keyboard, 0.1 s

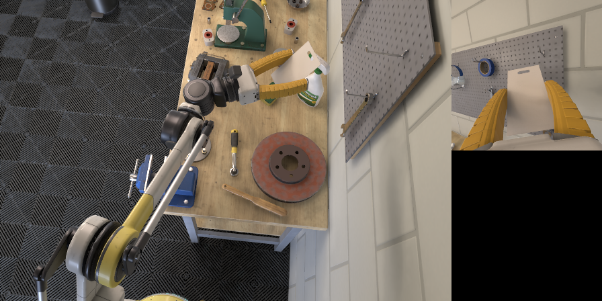R 195 792 567, 96 -10 27, 26 -11 -96, 78. Camera 2350, 1 92 40, 100 -1 0

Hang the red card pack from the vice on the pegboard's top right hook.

> d11 r11 s1 i2 e4 j1 x3
